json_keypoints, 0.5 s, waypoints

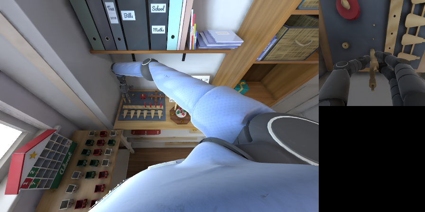R 974 -23 108, -1 0 -100, -91 41 1, 5, tips 0 -14 176, 15 16 178, -15 10 178. Base. Head -23 53. Camera 129 -32 980, 55 -23 -80, -39 -92 0
{"arm": {"points": [975.8, -23.1, 227.6, 985.3, -27.9, 107.4, 962.8, -17.7, 107.8], "thumb": [0.0, -14.2, 176.1], "index": [15.2, 16.1, 177.8], "middle": [-15.2, 10.1, 177.5]}, "base": [0.0, 0.0, 0.000], "head": [-0.403, 0.926]}

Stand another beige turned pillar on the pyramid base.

{"arm": {"points": [974.9, -24.2, 238.4, 982.3, -28.0, 118.2, 964.1, -19.7, 118.5], "thumb": [0.0, -7.0, 173.6], "index": [15.2, 9.3, 175.8], "middle": [-15.2, 6.6, 176.0]}, "head": [-0.401, 0.925]}
